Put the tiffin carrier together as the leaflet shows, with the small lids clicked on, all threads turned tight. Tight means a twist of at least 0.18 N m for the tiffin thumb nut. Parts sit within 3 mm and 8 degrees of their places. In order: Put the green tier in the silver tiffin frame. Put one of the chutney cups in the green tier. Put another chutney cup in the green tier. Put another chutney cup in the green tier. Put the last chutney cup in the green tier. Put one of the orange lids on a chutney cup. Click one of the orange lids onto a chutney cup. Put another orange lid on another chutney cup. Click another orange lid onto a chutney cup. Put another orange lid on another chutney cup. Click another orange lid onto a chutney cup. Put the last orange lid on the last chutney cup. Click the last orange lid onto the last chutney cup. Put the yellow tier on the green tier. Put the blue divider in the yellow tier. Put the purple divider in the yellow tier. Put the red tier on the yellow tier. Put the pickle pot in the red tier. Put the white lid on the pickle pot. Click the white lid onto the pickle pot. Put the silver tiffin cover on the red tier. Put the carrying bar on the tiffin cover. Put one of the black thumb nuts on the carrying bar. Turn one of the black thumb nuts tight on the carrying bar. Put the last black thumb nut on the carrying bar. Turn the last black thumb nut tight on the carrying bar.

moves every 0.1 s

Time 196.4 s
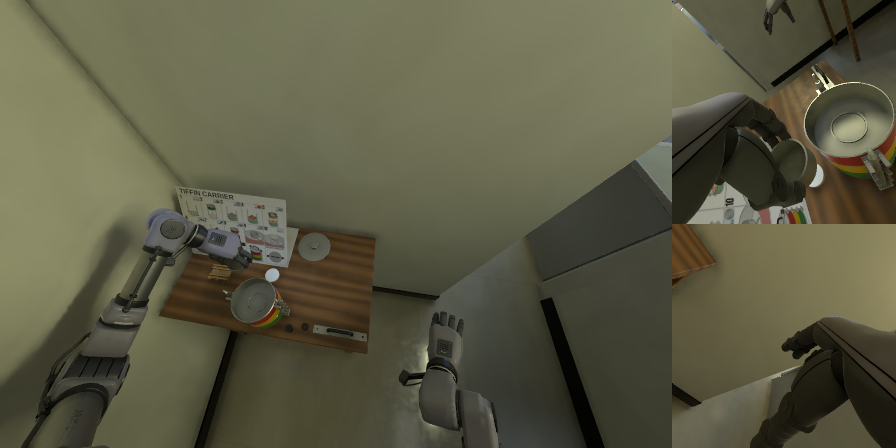C558 R578687272544588517518473595096t515488623i526605624m505606625r484606622l460602603e563651158 L425668320499600500400499507048t515485624i523422625m505422626r488458556l472460551e387633248 E512558

L530501454499505499500
L527514450500505499500
L521522457500504499500
L512525470499504499500
L507521483
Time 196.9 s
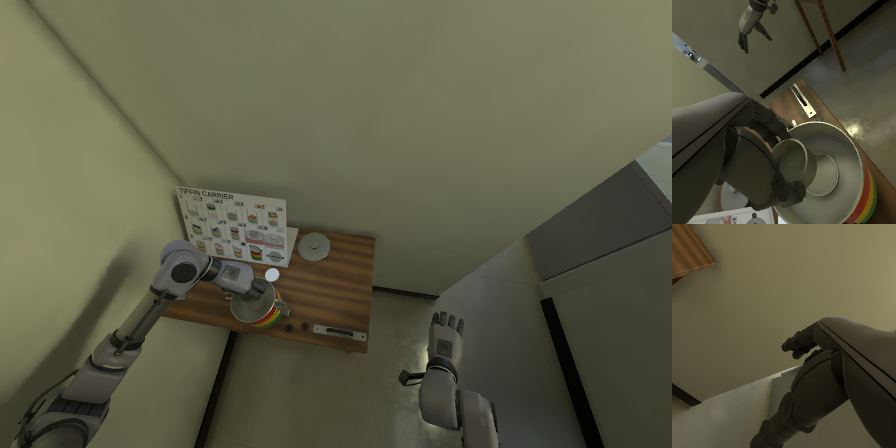C558 R578687272545588517518473595096t515488623i526605624m505606625r484606622l460602603e563651159 L436675300500600500401500514048t515485624i523422625m505422626r488458556l472460551e383635232 E512558

L502510493500501500500
hold
L499500501
hold
L500506500
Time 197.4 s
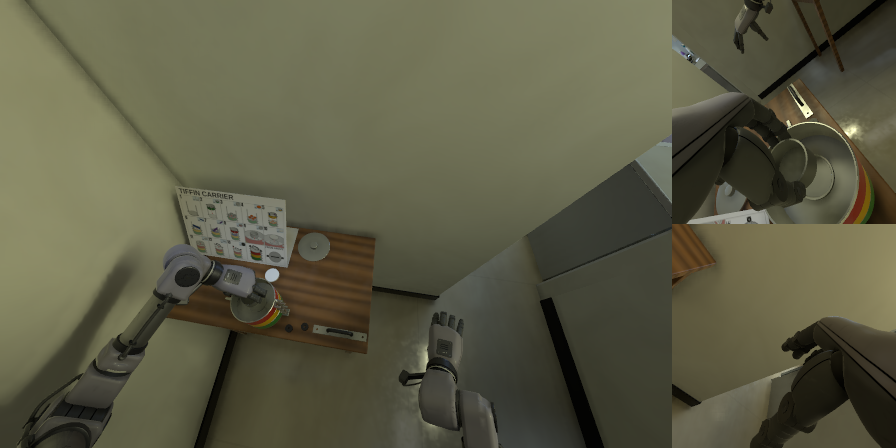C558 R578687272545588517518473595096t515488623i526605624m505606625r484606622l460602603e563651158 L436678299500600500401500515048t515485624i523422625m505422626r488458556l472460551e384636230 E512558

L499517499499500499500
L500524499
L500524500
L500518500
L499515500
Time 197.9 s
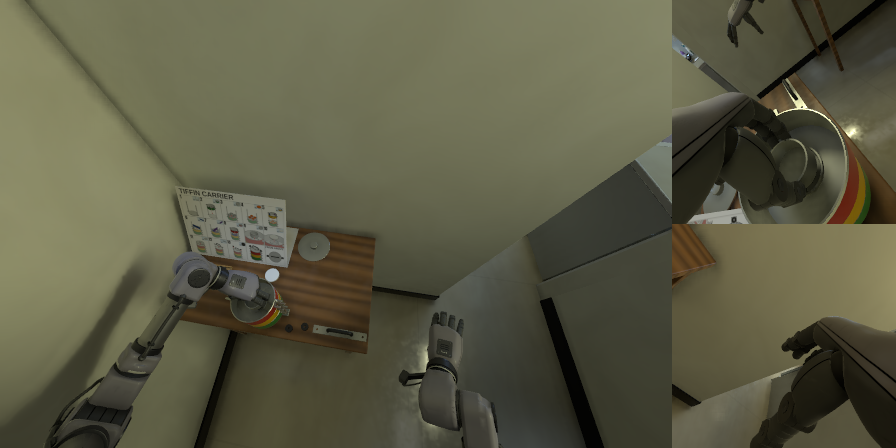C558 R578687272545588517518473595096t515488623i526605624m505606625r484606622l460602603e562651158 L436689298501600499401501515048t515485624i523422625m505422626r488458556l472460551e390642228 E512558

L500511500
L500507500
hold
L500501500
hold
hold
